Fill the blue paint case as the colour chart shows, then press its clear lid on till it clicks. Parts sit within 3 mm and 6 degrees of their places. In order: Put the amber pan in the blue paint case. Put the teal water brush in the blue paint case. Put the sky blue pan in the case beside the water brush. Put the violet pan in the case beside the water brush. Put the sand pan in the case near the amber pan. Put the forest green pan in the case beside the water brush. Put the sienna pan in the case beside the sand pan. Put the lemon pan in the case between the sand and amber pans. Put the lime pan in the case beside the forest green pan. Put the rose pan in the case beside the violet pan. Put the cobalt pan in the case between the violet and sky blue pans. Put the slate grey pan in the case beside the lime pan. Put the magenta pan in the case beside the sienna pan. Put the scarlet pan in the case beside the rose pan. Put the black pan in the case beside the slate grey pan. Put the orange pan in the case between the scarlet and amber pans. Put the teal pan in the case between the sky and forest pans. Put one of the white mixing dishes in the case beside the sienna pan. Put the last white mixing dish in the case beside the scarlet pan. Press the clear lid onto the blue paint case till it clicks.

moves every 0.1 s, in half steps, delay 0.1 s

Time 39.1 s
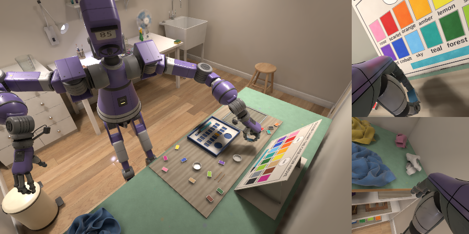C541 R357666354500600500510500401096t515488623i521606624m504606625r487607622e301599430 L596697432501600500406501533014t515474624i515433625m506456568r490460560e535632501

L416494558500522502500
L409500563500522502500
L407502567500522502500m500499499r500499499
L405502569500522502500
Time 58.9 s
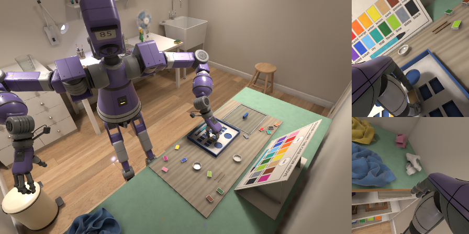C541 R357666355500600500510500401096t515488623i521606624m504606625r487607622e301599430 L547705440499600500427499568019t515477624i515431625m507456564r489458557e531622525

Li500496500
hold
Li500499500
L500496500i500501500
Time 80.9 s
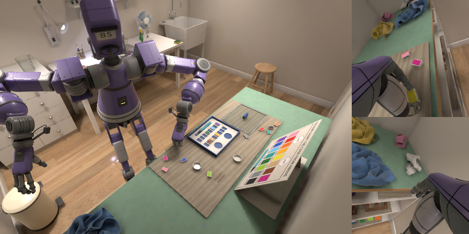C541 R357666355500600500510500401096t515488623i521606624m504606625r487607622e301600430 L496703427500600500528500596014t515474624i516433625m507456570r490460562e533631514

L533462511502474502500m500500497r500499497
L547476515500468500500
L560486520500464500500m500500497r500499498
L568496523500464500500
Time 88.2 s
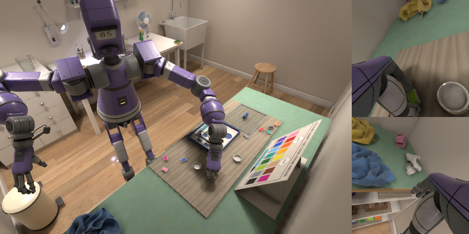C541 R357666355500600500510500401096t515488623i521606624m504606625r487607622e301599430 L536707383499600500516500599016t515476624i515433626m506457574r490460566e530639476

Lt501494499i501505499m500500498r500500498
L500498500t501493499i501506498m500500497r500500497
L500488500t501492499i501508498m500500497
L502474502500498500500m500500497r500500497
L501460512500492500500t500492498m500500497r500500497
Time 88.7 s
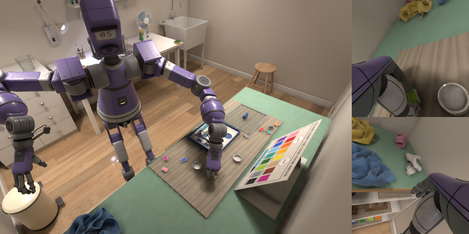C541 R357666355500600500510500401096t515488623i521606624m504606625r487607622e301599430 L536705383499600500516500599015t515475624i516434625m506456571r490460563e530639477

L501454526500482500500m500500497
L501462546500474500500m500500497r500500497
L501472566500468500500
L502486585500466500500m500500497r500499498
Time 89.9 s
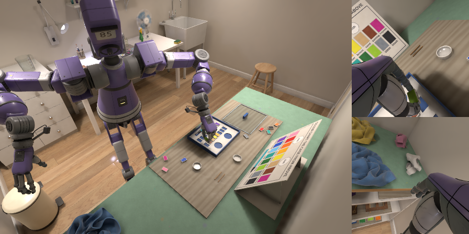C541 R357666355500600500510500401096t515488623i521606624m504606625r487607622e301599430 L537695436500600499447501584015t515474624i515434625m506455564r490458557e531618527

L502514577502464502500
L503522555500470502500
L501528534500480500500
L500528516502490500500
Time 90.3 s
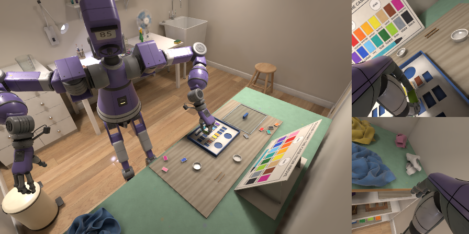C541 R357666355500600500510500401096t515488623i521606624m504606625r487607622e301599430 L538699448500600499430500572015t515475624i515434625m506455564r490458557e529614532

L500524504502496500500
L500516500
hold
hold
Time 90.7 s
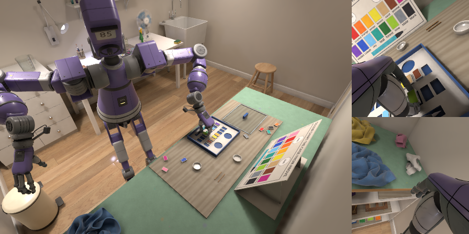C541 R357666355500600500510500401096t515488623i521606624m504606625r487607622e301599430 L538703450500600500428500570015t515474624i515434625m506455564r490458557e529616531

hold
L500504498500498500500
L502508498500496500500
L502508500
L500506500
hold
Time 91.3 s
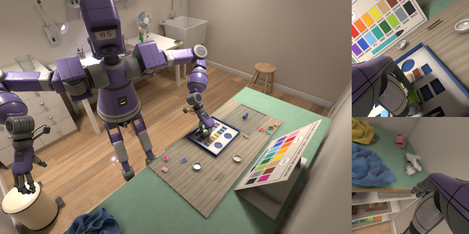C541 R357666355500600500510500401096t515488623i521606624m504606625r487607622e301599430 L538704449500600500427500568015t515474624i515434625m506455564r490458557e529617531

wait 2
Lt500496499i500504499
Lt499500500i500501500
Lt500501500i500499500
Lt500502500i500498500
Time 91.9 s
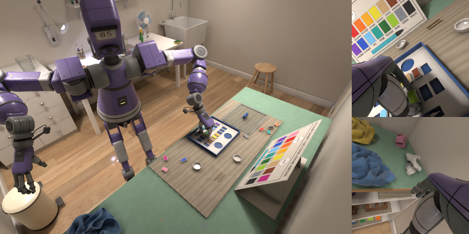C541 R357666355500600500510500401096t515488623i521606624m504606625r487607622e301599430 L538705449500600500427500568016t515475624i515433626m506455564r490458557e530617531

Lt500502500i500497500
Lt500503500i500497500
Lt500502500i500497500m500501502r500501502
Lm500501505r500501505
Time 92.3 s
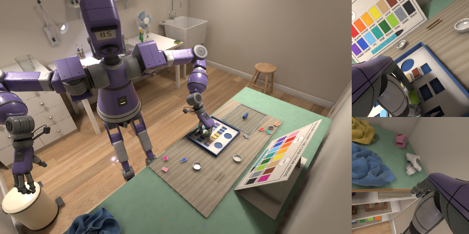C541 R357666355500600500510500401096t515488623i521606624m504606625r487607622e301599430 L538705449500600500427500568020t514478624i515430626m506455564r490458557e530617531

Lm500500506r500501506
Lm500500506r500501506
L500496500m500500505
L500488500
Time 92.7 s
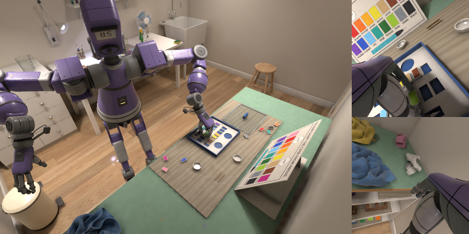C541 R357666355500600500510500401096t515488623i521606624m504606625r487607622e301599430 L538705449500600500427500568021t514479624i515428626m506456571r490460564e530617531

L494478495r500500501
L487470487500498500500m500500501
L472470473500494500500
L456476457500494500500
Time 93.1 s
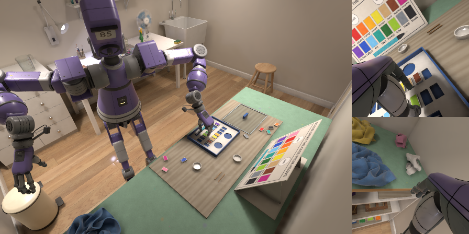C541 R357666355500600500510500401096t515488623i521606624m504606625r487607622e301599430 L536699447500600500426500567021t514479624i515428626m506457574r490460566e529616531

L443486442500494500500e517546445
L430494431500492500500e520560422
L423500424500492500500e516570403
L423502424500494500500e506572396
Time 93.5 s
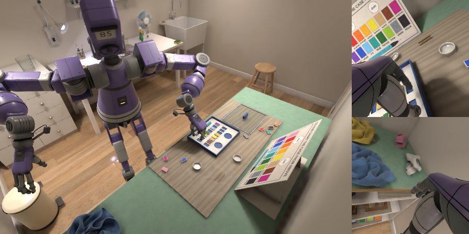C541 R357666355500600500510500401096t515488623i521606624m504606625r487607622e301599430 L521697432500600499422500563021t514479624i515428626m506457574r490460566e534629514

L425500424500494500500e495568389
L423500424500494500500e485564384
L423500424500492500500e475558383
L423500424500492500500e463550384
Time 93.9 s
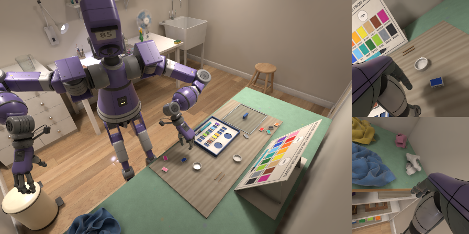C541 R357666355500600500510500401096t515488623i521606624m504606625r487607622e301599430 L506697417500600499419500559021t514479624i515428626m506457574r490460566e533640496

L423500424500494500500e455542389
L425500426500494498500e448536392
L428502431500494498500e445528402
L438502440500494500500
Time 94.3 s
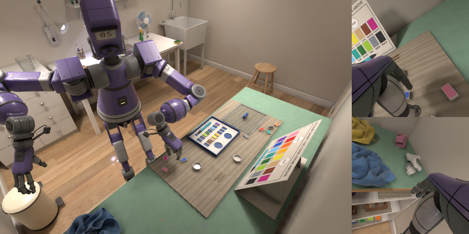C541 R357666355500600500510500401096t515488623i521606624m504606625r487607622e301599430 L490697401500600500416500555021t514479624i515428626m506457574r490460566e523650471

L451506451500494500500
L465512466500494500500
L480514482
L493512493
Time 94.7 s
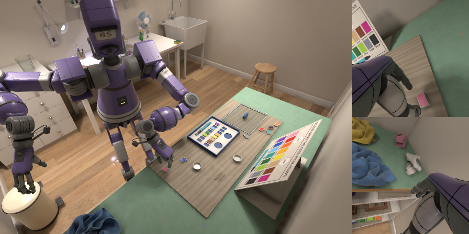C541 R357666354500600500510500401096t515488623i521606624m504606625r487607622e301599430 L480699391500600500414500551021t514479624i515428626m506457574r490460566e513654457

hold
hold
L500502500
hold
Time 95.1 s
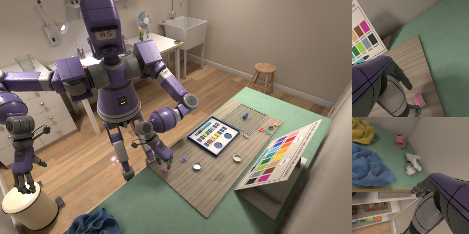C541 R357666355500600500510500401096t515488623i521606624m504606625r487607622e301599430 L480700391500600500414500551021t514479624i515428626m506457574r490460566e512654457

hold
L502516498
L504532496500500502500
L502532496
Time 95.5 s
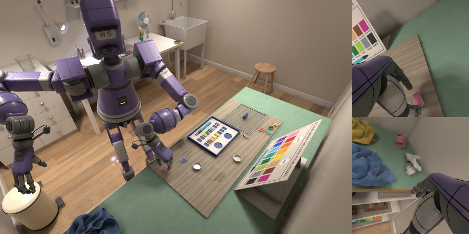C541 R357666355500600500510500401096t515488623i521606624m504606625r487607622e301599430 L480702391500600500414500551021t514479624i515428626m506457574r490460566e512655457

L502524498
L500514500
hold
hold
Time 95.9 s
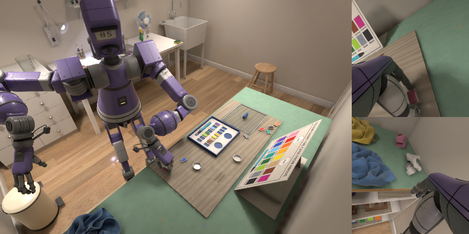C541 R357666355500600500510500401096t515488623i521606624m504606625r487607622e301599430 L480707390500600500414500551021t514479624i515428626m506457574r490460566e511657458

Lt501497500i500503500
Lt501495500i500506500
hold
Lt500495500i500506500
Lt500499499i500503499
Lt500494499i500507498m500500499r500500499
L500498500t501493498i501508498m500500497r500500497
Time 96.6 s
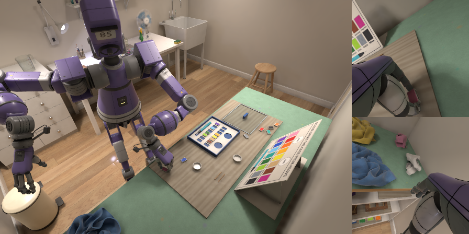C541 R357666355500600500510500401096t515488623i521606624m504606625r487607622e301599430 L480707390500600500414500551015t515475625i515433626m506457574r490460566e511657458

L500486500t501492498e505490494
L502472502m500500497r500500497e509484493
L509460507m500500497r500500497
L521456516500502500500t500493499m500500497
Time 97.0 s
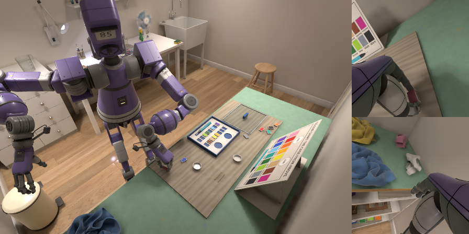C541 R357666355500600500510500401096t515488623i521606624m504606625r487607622e301599430 L480704391500600500414500551014t515474624i515434626m507456571r490460563e512655458

L539462532500504500500m500500497r500500497
L556472544500504500500
L569486555500504500500m500500497r500499498e555472574
L576496562500506500500e556466588
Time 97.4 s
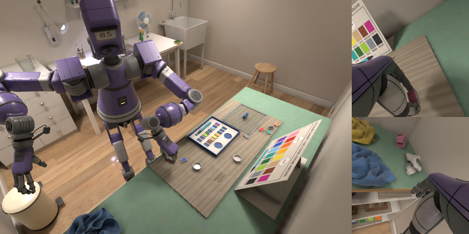C541 R357666354500600500511500401096t515488623i521606624m504606625r487607622e301599430 L488696397500600499415500553015t515475624i515434626m507456567r490460559e520651465

L582500566e550464601
L582500566502504500500m500499499r500499499e540462602
L582500566502504500500e536454606
L582500568500506500500
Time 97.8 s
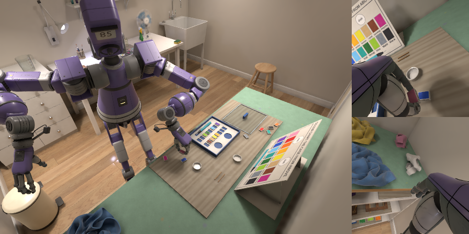C541 R357666355500600500510500401096t515488623i521606624m504606625r487607622e301599430 L506695411500600500417500556015t515474624i515434626m507456565r490459558e530643486

L584500569500506500500
L584500569500504500500
L582500564500504500500
L584500567500504500500
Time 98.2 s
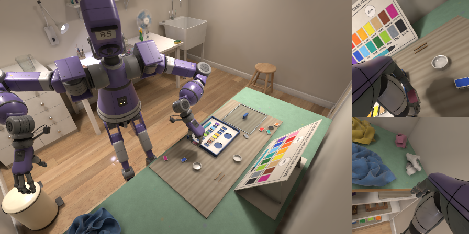C541 R357666355500600500510500401096t515488623i521606624m504606625r487607622e301599430 L523695426500600500419500559015t515474624i515434626m507455565r490458557e534632509

L584500569500504500500
L584500569500504500500
L582500566500504500500
L582500566500506500500
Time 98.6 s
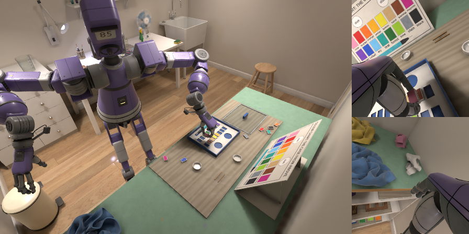C541 R357666355500600500510500401096t515488623i521606624m504606625r487607622e301599430 L541695441500600500421500562015t515474624i515434626m507455565r490458557e531619526

L584500567500506500500
L580500564500504500500
L571506557500504500500
L563512550500504500500
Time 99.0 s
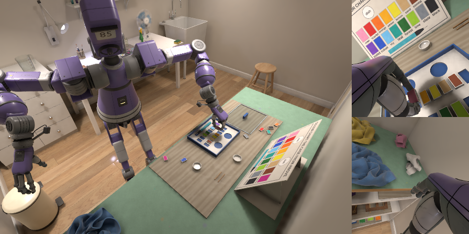C541 R357666355500600500510500401096t515488623i521606624m504606625r487607622e301599430 L559695455499600500424499565015t515474624i515434626m507455565r490458557e527610535

L545522537500504500500
L528530523
L513530509
L504522502
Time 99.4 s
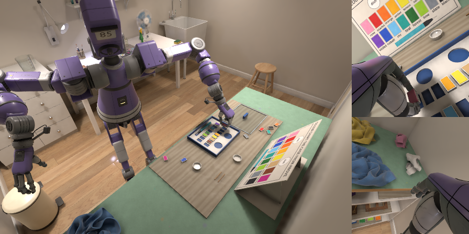C541 R357666355500600500510500401096t515488623i521606624m504606625r487607622e301599430 L569700464499600500426499567015t515474624i515434626m507455565r490458557e527609536

L500514500500500498500
hold
L500500500
hold
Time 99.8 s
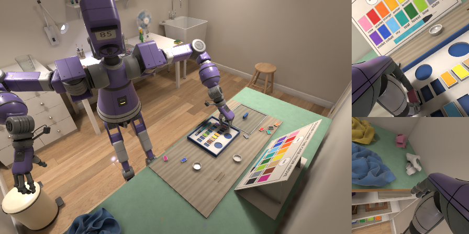C541 R357666355500600500510500401096t515488623i521606624m504606625r487607622e301599430 L570703464500600500426500567015t515474624i515434626m507455565r490458557e527610535

hold
L500504500
L500506500500502500500
L500508500
L500506500
